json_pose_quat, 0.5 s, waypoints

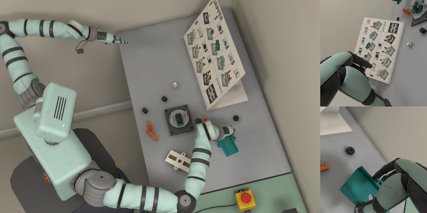R 614 -291 77, 0 -1 -100, 97 -23 0, 36, tips 13 4 105, 13 68 105, 5 38 53. L 478 301 223, 46 9 -89, -63 73 -26, 61, tips 13 11 103, 13 -89 104, 5 -37 63. Base. Camera 74 -784 1838, 21 40 -89, 81 -59 -7
{"right": {"position": [0.614, -0.291, 0.077], "rotation": [0.002, 0.784, 0.621, -0.005], "gripper": 0.036, "thumb": [0.013, 0.004, 0.105], "index": [0.013, 0.068, 0.105], "middle": [0.005, 0.038, 0.053]}, "left": {"position": [0.478, 0.301, 0.223], "rotation": [0.234, -0.364, 0.900, -0.047], "gripper": 0.061, "thumb": [0.013, 0.011, 0.103], "index": [0.013, -0.089, 0.104], "middle": [0.005, -0.037, 0.063]}, "base": [0.000, 0.000, 0.000]}

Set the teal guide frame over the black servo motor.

{"right": {"position": [0.550, -0.100, 0.117], "rotation": [0.017, 0.829, 0.558, -0.035], "gripper": 0.021, "thumb": [0.014, 0.016, 0.105], "index": [0.014, 0.057, 0.104]}, "left": {"position": [0.478, 0.302, 0.223], "thumb": [0.013, 0.010, 0.103]}}
